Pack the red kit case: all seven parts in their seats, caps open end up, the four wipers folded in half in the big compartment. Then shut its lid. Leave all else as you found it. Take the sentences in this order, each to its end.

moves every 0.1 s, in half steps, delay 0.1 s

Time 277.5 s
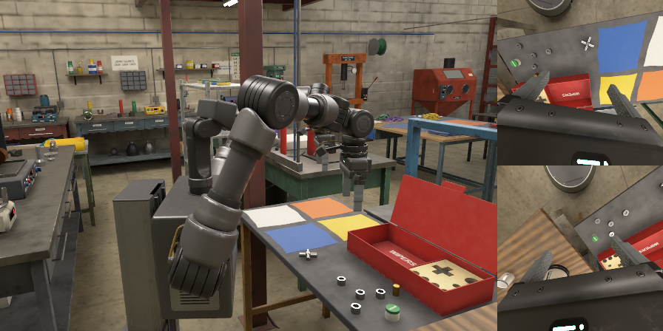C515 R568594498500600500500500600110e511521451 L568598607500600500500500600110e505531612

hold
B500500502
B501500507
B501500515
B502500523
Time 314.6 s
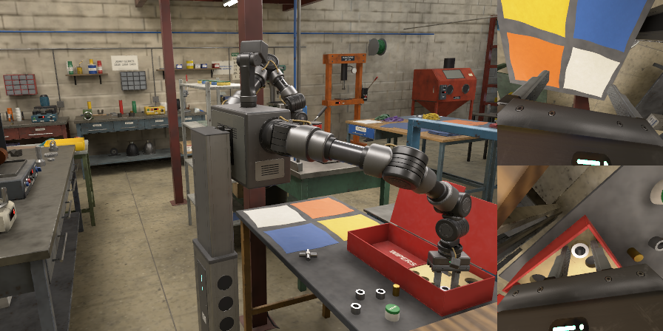C515 R653681524500600500400500506039e607573508 L558619715500600500407500463110e524503741

R497462501e494472489
R486448507
R470446513
R449460521
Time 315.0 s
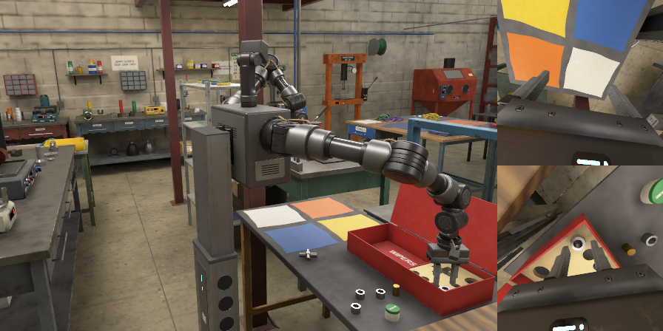C515 R651673525500600500400500506039e606569506 L559619715500600500407500463110e524503741

R430478528
R422492531
R422494532
R422498532
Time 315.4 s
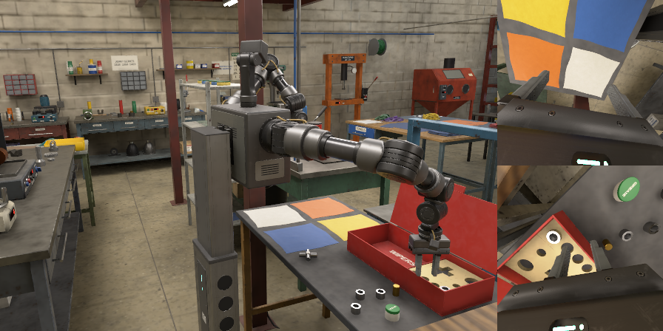C515 R637669530500600500400500506039e599566498 L558619715500600500407500463110e524503741

R422504532
R422514531
R425526530
R430540528
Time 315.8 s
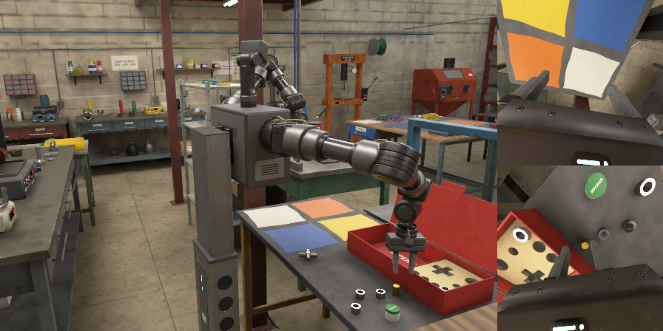C515 R621670537500600500400500506039e595567494 L558619715500600500407500463110e524503741

R437550526
R449562521e517522516
R465568515
R481568507
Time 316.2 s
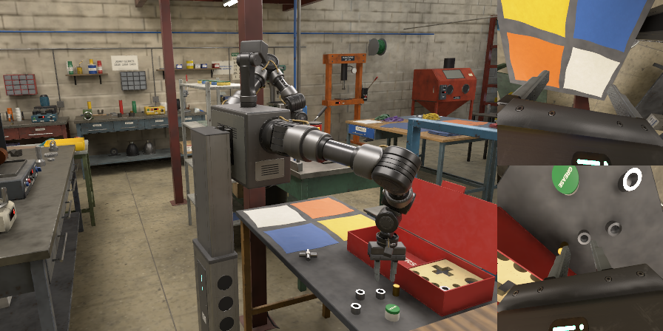C515 R609681541500600500400500506039e596571496 L558619715500600500407500463110e524503741

R492562503
R498548499
R500532500
R501516498
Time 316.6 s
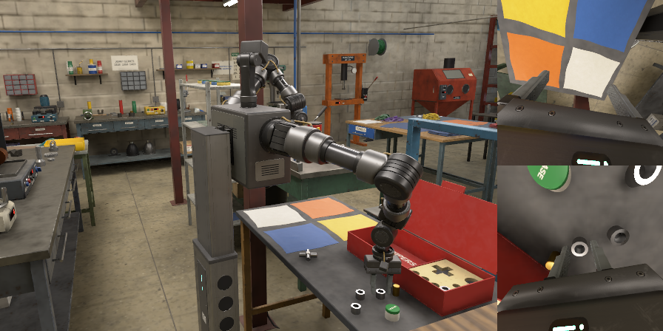C515 R608693542499600500400499506039e600577500 L558619715500600500407500463110e524503741

hold
R500500500
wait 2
R500500500500500500461
hold
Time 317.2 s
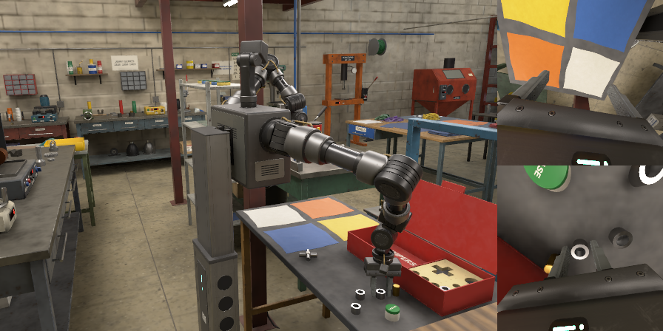C515 R608694542500600500400500506039e600578501 L558619715500600500407500463110e524503741

hold
hold
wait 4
R500484500
R502468501
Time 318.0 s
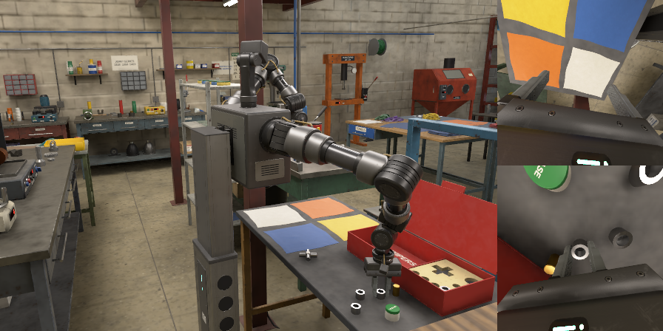C515 R608694542500600500400500506029e600578501 L558619715500600500407500463110e524503741

R504450500
R510440498
R517434497
R524436496
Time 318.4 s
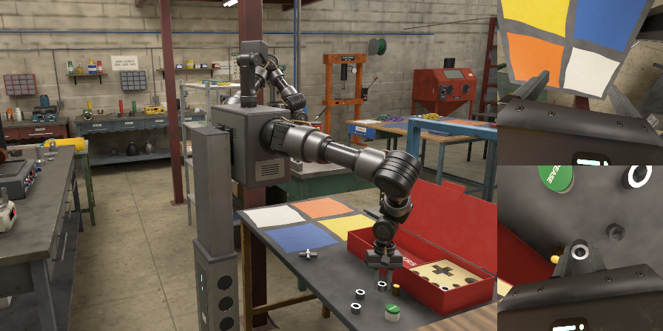C515 R609685542500600500400500506029e598574497 L558619715500600500407500463110e524503741

R531442494
R538446493e498472495
R545452492
R551460490
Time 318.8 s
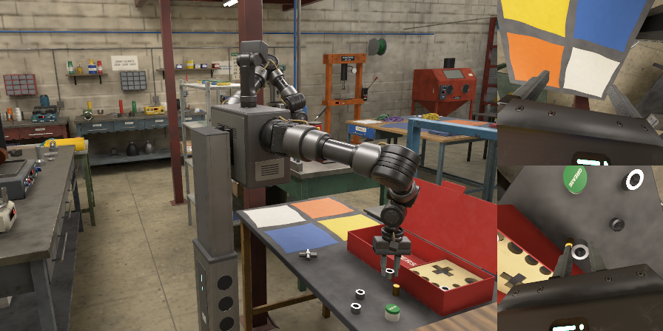C515 R615673540500600500400500506029e596568495 L558619715500600500407500463110e524503741

R556476488
R563488487
R566496486
R567498489
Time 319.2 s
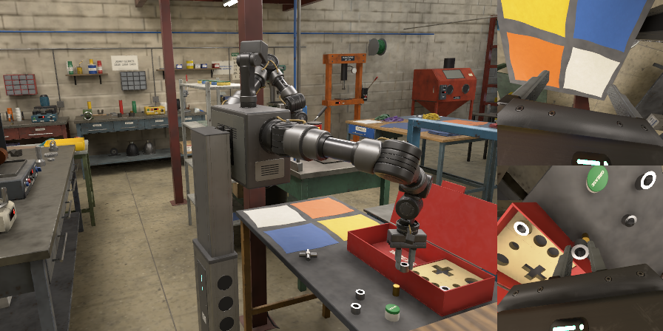C515 R627668538499600500400499506029e597566496 L558619715500600500407500463110e524503741

R565498488
R565500488
R562504489
R558510489
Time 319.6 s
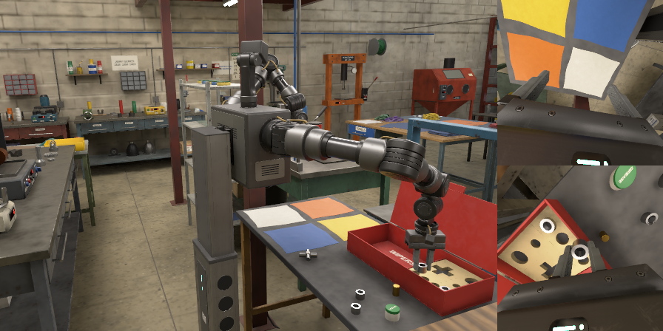C515 R640667536499600500400499506029e602566501 L558619715500600500407500463110e524503741

R539524491
R520534496
R506534501
R502526501
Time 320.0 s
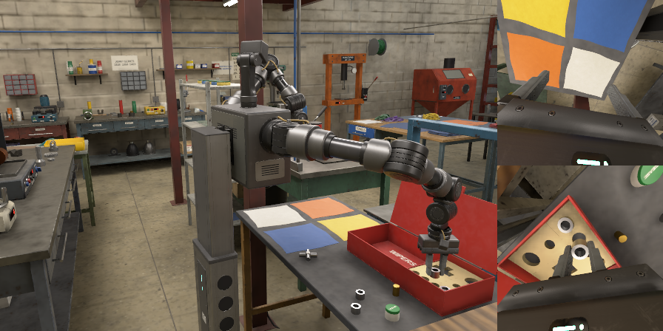C515 R649672534499600500400499506029e606568506 L559619715500600500407500463110e524503741

R500514500
hold
hold
hold
R498504499
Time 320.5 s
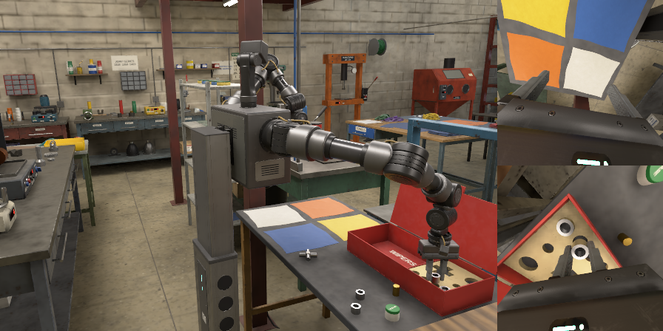C515 R649676534500600500400500506029e607570508 L558619715500600500407500463110e524503741

R498508499e501498503
R498512499e506498507
R499514502e504504506
R499516502e504508506
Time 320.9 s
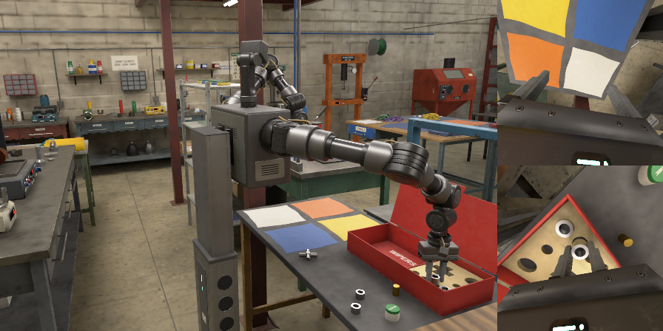C515 R649677534499600500400499506029e608570508 L558619715500600500407500463110e524503741

R498514499
R500510500
R500506500
R500502500
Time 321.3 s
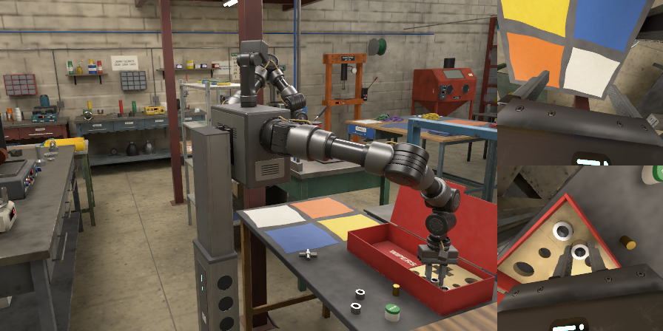C515 R649680534499600500400499506029e608571509 L558619715500600500407500463110e524503741

hold
hold
R500500500500500500511
hold
hold
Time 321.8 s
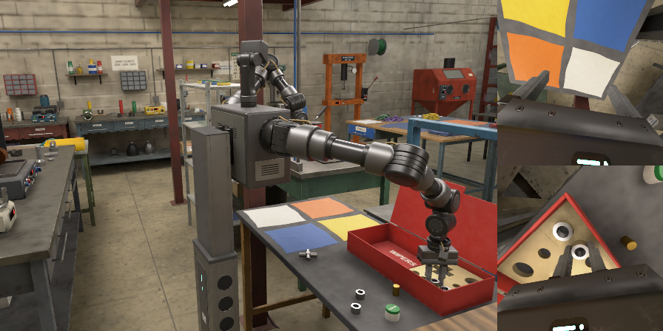C515 R649681534500600500400500506029e608572510 L558619715500600500407500463110e524503741

hold
hold
hold
R498482499
R496464500
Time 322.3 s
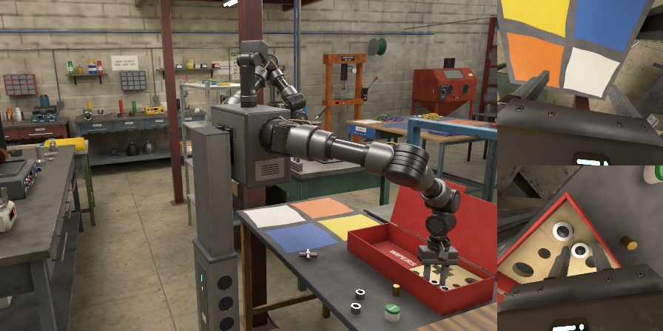C515 R649681534499600500400499506040e608571509 L558619715500600500407500463110e524503741

R490448502
R477446503
R455458506
R435476508
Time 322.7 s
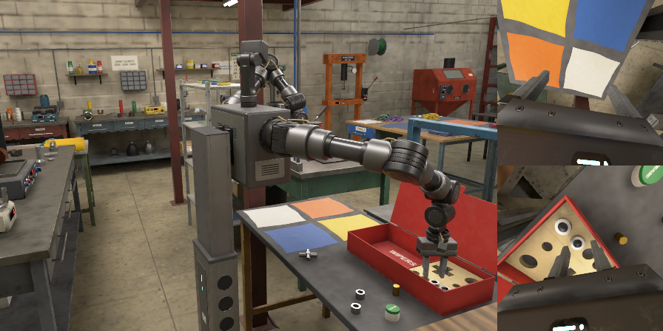C515 R647672534500600500400500506040e606567505 L558619715500600500407500463110e524503741

R425490510
R424494512
R423498511
R423502511
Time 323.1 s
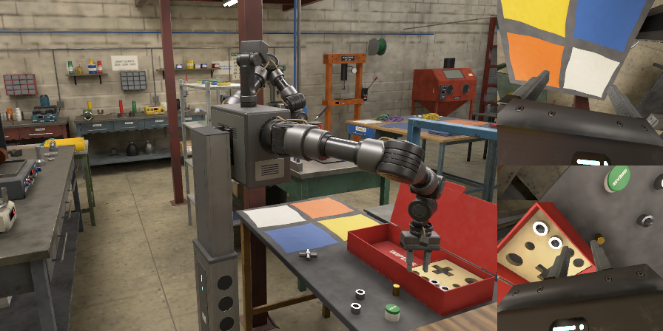C515 R633668536500600500400500506040e599566498 L558619715500600500407500463110e524503741

R423506511
R423510511
R425516510
R425520510
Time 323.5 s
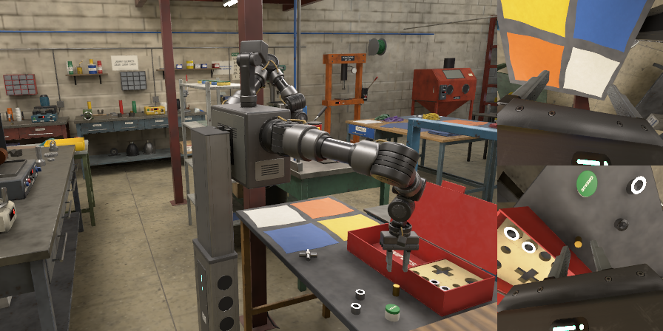C515 R617669538500600500400500506040e593567493 L558619715500600500407500463110e524503741

R427522511
R430526510
R432532509e501512503
R435540508
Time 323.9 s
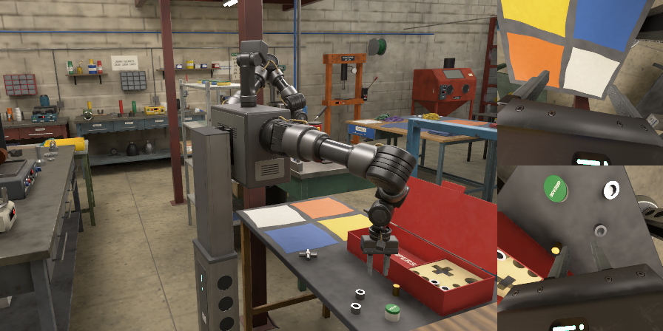C515 R602674540500600500400500506040e591569491 L558619715500600500407500463110e524503741

R450550508
R464562506
R484562501
R494556499
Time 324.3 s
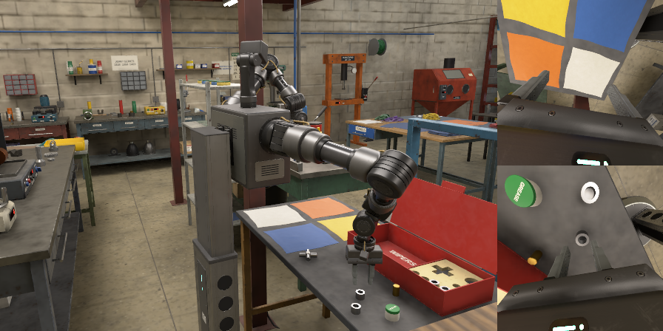C515 R591684541500600500400500506040e593574493 L558619715500600500407500463110e524503741

R500542500
R500530500
R499516502
hold
